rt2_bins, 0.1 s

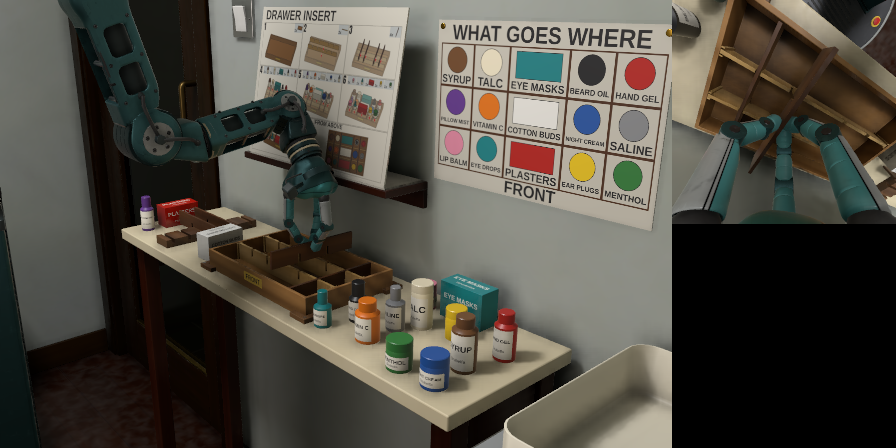R 437 -4 906, 0 0 -100, -24 97 0, 0, tips 0 -12 153, 6 3 151, -6 3 151. Base. Camera -54 -1131 1335, 41 86 -31, 90 -44 -1

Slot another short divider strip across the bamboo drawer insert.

0 128 128 125 126 124 128 224 128 128 128 128 128 128 128 128 128 128 128 128
